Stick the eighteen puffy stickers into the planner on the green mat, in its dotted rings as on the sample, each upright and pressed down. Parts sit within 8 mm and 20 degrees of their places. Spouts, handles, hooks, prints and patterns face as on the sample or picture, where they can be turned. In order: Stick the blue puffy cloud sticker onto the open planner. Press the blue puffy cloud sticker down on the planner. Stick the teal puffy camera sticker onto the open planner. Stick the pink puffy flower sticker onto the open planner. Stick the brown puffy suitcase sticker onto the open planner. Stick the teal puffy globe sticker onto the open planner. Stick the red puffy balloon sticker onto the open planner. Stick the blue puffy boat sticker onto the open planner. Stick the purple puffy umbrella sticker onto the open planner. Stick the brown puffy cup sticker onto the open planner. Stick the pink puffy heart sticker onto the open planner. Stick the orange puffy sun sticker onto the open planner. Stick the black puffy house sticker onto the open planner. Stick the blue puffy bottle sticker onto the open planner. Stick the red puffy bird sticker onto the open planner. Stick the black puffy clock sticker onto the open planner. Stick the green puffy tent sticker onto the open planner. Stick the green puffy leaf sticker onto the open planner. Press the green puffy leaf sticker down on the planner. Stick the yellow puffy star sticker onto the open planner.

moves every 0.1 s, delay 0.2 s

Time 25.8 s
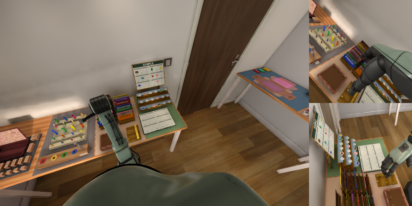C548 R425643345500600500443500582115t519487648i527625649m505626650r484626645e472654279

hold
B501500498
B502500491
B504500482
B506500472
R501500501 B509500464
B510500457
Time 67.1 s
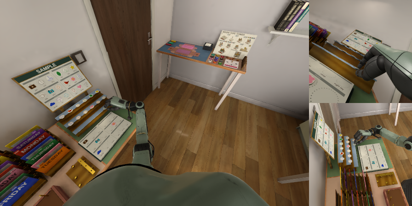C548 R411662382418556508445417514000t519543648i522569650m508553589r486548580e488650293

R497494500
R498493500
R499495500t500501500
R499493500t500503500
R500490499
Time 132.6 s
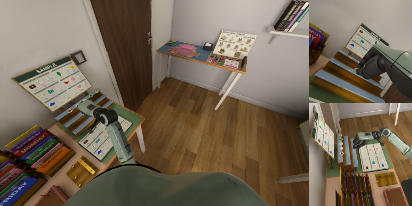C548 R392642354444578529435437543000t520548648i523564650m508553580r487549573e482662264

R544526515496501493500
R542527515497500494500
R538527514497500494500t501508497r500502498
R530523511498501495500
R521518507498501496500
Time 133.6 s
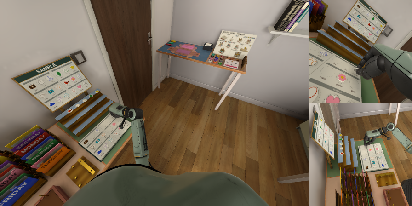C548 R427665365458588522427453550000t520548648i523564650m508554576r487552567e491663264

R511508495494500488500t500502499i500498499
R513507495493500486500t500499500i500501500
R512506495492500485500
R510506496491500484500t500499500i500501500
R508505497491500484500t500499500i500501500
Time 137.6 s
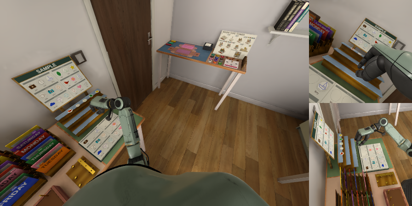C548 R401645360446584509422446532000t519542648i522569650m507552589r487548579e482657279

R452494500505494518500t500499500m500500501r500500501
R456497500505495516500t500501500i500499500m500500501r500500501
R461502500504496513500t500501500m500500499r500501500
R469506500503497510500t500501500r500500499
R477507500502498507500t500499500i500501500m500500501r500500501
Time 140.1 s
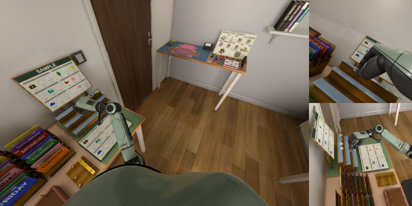C548 R383639353428568511434427520000t520545649i522569650m508552590r487549580e478657277

R538528489497503489500
R536530490498503489500
R534531491498503488500
R531531491498502489500
R524527493498502491500
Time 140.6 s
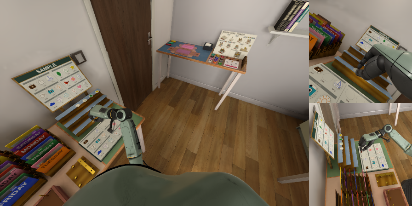C548 R404654347444582512423443527000t520544649i522569650m508552590r487549580e486662265

R516521495499501493500
R508511498
hold
hold
R500500500
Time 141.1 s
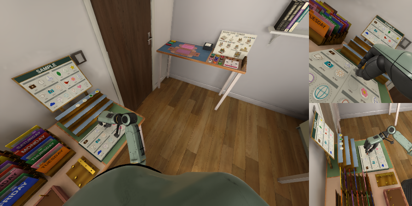C548 R415664345454588512417453530000t520544649i522569650m508552590r487549580e490664258

R501501500499500499500
R506504499498500493500
R512507499497500487500
R513508498496500485500
R512507499496500484500
R511505499496500483500
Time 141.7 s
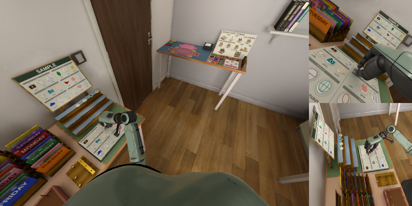C548 R418667344463593509413462531000t520544649i522569650m508552590r487549580e489664261

R509504499496500483500
R504504500496500484500
R501504501496500486500
R500503500498500492500t499499500
R501504500499500497500
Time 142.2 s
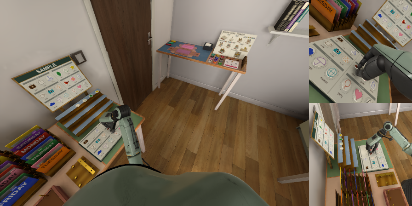C548 R424670343493600502406492533000t520544649i522569650m508552590r487549580e484661269

hold
hold
R502504499499500498500t500495500i499504500
R504504499499500497500t500493500i498509500
R504504499i499509500
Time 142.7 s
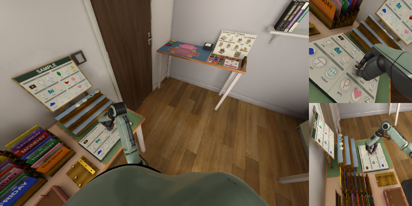C548 R424670344499600500406499533000t519543649i522569650m508552590r487549580e482660272

R504503499499500498500i499508500
R504500499
R504498498t501500500
R505497497
R506498497i500498500
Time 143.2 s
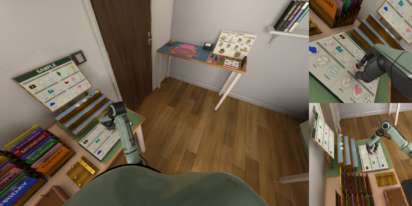C548 R426669343503600499406503533010t519536649i521579650m508553590r487549580e482659272

R504502498i500497500
R501505500i500497500
R499506501i500498500
R500506500i500499500
R501507500
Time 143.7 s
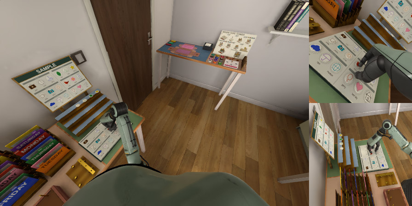C548 R428670341503600499406503533010t520536649i521577650m508552590r487549580e483660271

hold
Ri500500501
hold
R501505499t500502500
R501498500500499503500t500505500i500497500
R499489501501498508500i501495500
R492477505502498512500t500505500i501494500
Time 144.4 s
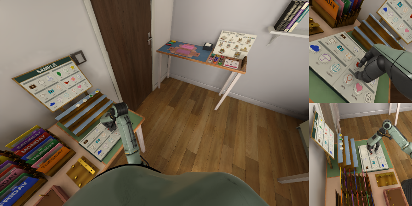C548 R428670342502600499406502533008t520537649i521575650m508552590r487549580e483660271

R484470509503498515500t500501500i500499500m500500499r500500499
R478471514503498516500t500501500i500499500
R473473516503498517500t500502500i500499500m499500500r500499500
R470476517503498517500t500501500i500498500m500500499r500500499
R469479518503498518500m500500501r500500501
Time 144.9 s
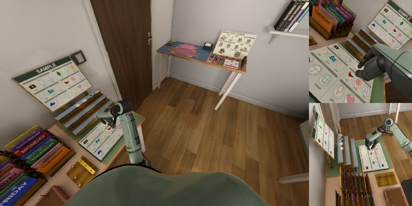C548 R421658346479598503407479529001t520542649i522571650m508553589r487549579e484659274

R467482519503498518500t500501500
R466484519503498518500m500500501r500500501
R465486520503498518500
R465489520504498518500
R464491521504498518500
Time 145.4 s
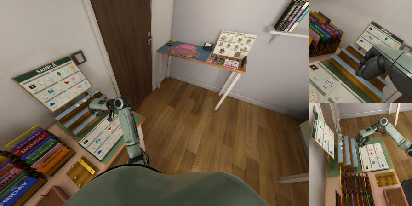C548 R402646356449586506417449523000t520544649i522569650m508552590r487548580e482656280

R464494520503498517500
R467498519503499516500
R471502517503499514500
R475506513502499510500
R481507510502500507500
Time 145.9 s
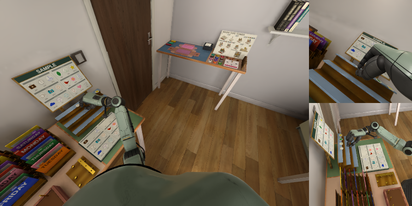C548 R382640367424565507437424517000t520544649i522569650m508552590r487548580e476652287

R490505506
R497502502
hold
R500501499
hold
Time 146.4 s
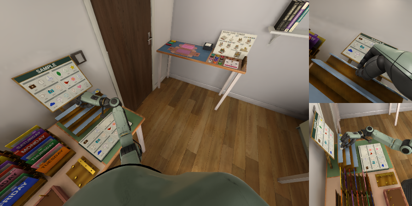C548 R373642372417556508445417514000t520544649i522569650m508552590r487548580e473649290

hold
R498499500
R496499500
R496497500
R497494500
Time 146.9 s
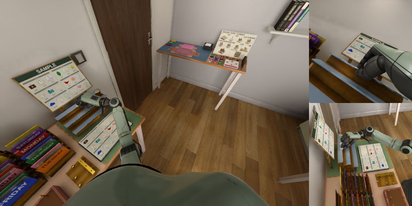C548 R373642372418556508445417514000t520544649i522569650m508552590r487548580e473649290

R498493500t499500500
R498494500
R499492500
R501490498t500504499
R505487493499501498500t500507498
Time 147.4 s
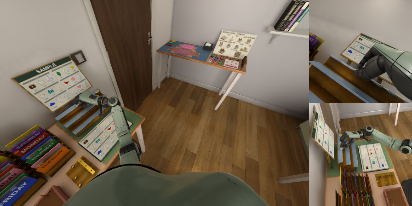C548 R371640371418556508445418514001t519540650i522569650m508552590r487548580e472648291

R510489485499502495500
R514497473499503492500
R516507462498503489500
R515518458497503488500
R513525458498504487500
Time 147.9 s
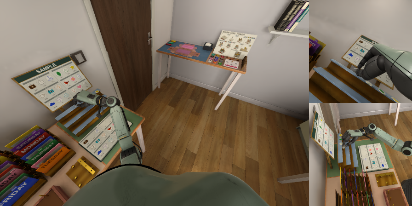C549 R375636365422562510440422517000t519545648i522569650m508552590r487548580e474652285

R512530460498504487500t500499500
R511533462497503487500
R510535465497503487500
R508535468498503488500
R506530476498503490500t501499501
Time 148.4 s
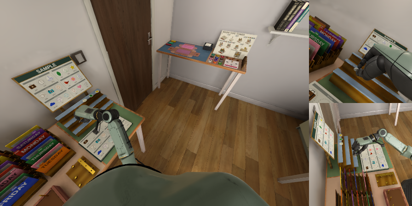C548 R384650343440579512425439525000t519545648i522569650m508552590r487548580e480661266

R504522484498502492500
R502512492
hold
hold
hold
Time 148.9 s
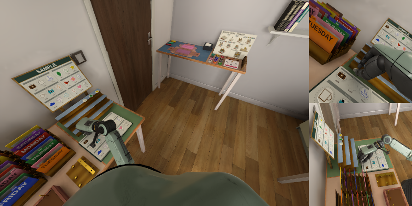C548 R387664331454588512417453531000t520543649i522569650m508552590r487548580e485664255

R500500500
R504502500499500496500
R510506499497501490500t499500500
R513508499496501486500
R513507498496501484500
R511506498496500484500
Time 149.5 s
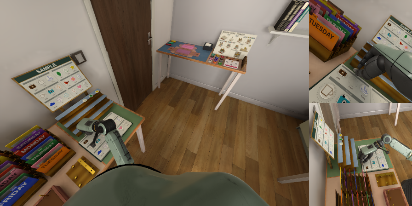C548 R390666331461591510414459532000t520544649i522569650m508552590r487548580e484664256

R509505499496500483500
R507504500495500483500t500500499
R503504500495500485500
R500504500497500489500
R500504500499500494500t500499500
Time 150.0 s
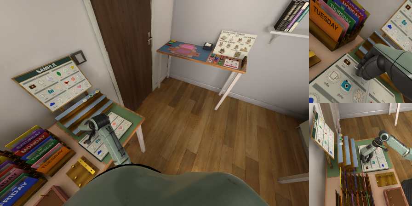C548 R397670330490599503407490535000t519544649i522569650m508552590r487548580e477661264

hold
hold
Ri500501500
hold
Rt501500501
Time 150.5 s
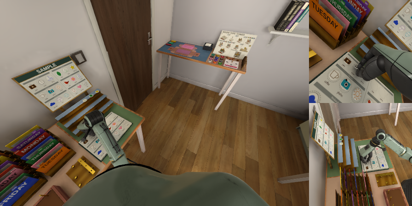C548 R397670330499600500406499535000t519543648i522569650m508552590r487548580e472659268

Rt501500500i500499500
R502504499499500499500i500499500
R503504499499500498500t500498500i499503500
R504504499499500497500t500495500i499505500
R504504499499500497500t500494500i500506500
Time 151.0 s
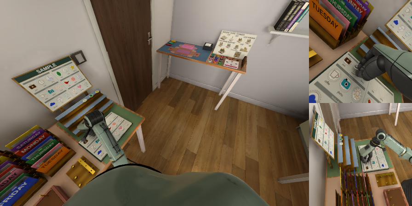C548 R397670330500600500406500535000t520542649i521570650m508553590r487548580e472659268

R504503499t500496500i500504500
R505499498i500503500
R506498497
R505498497
R504501497i499500500
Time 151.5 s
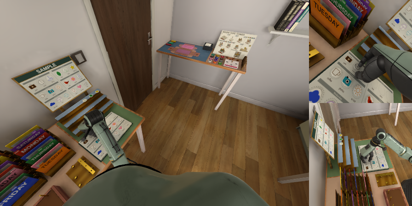C548 R399669329503600499406503535009t519536649i521577650m508553590r487548580e472659268

R502504498i500499500
R500505500i500499500
R500506500
R500507500
hold
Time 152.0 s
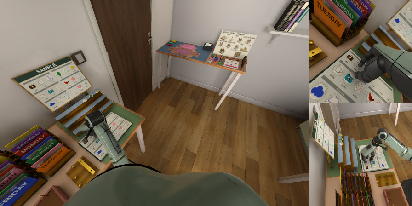C548 R401670328502600499406503535009t519536649i521576650m508553590r487548580e473660267

hold
R501498500500499503500t500502500i500499500
R500489502501498508500t500505500i500496500
R498477510502498512500t500505500
R497471517503498515500t500505500i500496500
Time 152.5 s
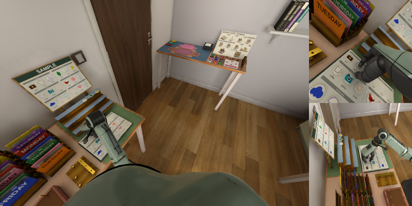C548 R401669328500600499406500534009t520536649i521575650m508553590r487548580e475660266

R495471525503497516500t500501500i500499500m500500499
R493473530503497517500t500501500r500500499
R492476533503498517500t500502500i500498500m500499500r500500499
R492479535503498517500t500501500i500499500m500500499
R492481536503498518500t500501500m500500501r500500501
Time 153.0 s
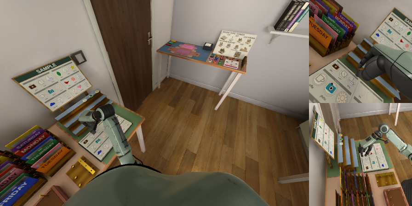C548 R397655339472596504408473529001t520542649i521571650m508553589r487548580e477659272

R491483537503498518500t500501500i500499500r500500501
R490486537504498517500m500500501
R489488538504498517500
R488491538503498518500
R488494538503498517500
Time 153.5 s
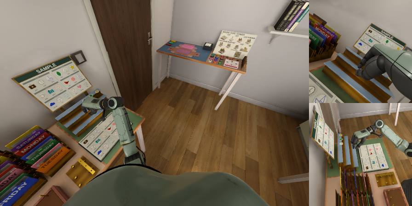C548 R391644359443582507421443522000t520543649i522569650m508552590r487548580e478654282

R488498535503498515500
R487502530503499514500
R487506524503499510500
R489508518502500506500
R494505509501500503500
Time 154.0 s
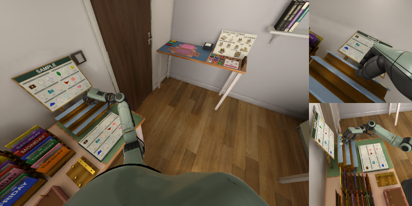C548 R383640378421561508441421516000t520544649i522569650m508552590r487548580e476647295

hold
hold
hold
R497500500
R495500500
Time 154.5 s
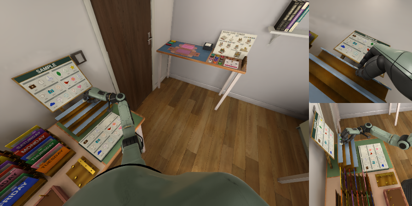C548 R380642383417556508446417514000t520544649i522569650m508552590r487548580e474643299

R496497500
R497494500
R498493500
R499494500
R499492500t500502499
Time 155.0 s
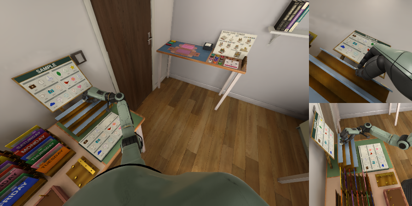C548 R379641384417556508445417514000t520543649i522569650m508552590r487548580e473643299

R501489499t500504499
R506487495499501498500t500506498
R513489491499502495500t499504499
R521498485499503492500
R527507480498503489500
